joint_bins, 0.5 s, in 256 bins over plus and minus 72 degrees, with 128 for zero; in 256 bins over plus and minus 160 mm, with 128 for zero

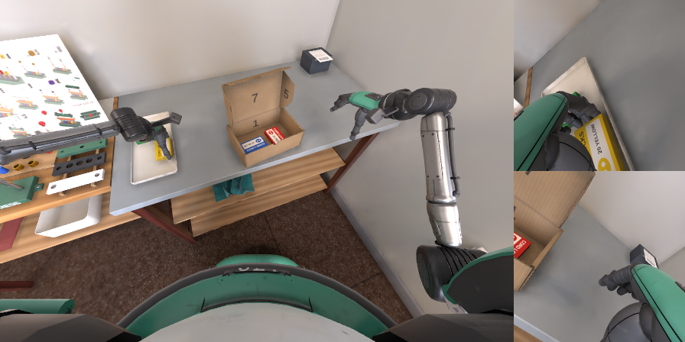R joints 18 28 4 109 44 -73 -14, 546 -279 923, 21 7 -97, 90 37 22, 96, tips 15 -12 123, 21 103 125, 4 106 126, -12 107 121, -28 103 103. L joints 79 66 -98 104 38 -57 80, 528 329 823, -1 1 -100, -93 -37 0, 85, tips 15 3 125, 21 -97 126, 4 -98 125, -12 -99 122, -27 -91 108. Torso joints 266. Base. Head 0 52. Camera 117 0 1305, 53 0 -85, 0 -100 0

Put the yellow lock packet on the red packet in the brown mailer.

128 128 128 128 128 128 128 255 128 128 128 128 128 128 128 128 128 128 128 128 128 128 128 138 135 133 145 134 113 125 187 128 128 128 128 128 128 128 128 128 128 128 128 128 128 128 129 128 128 128 128 128
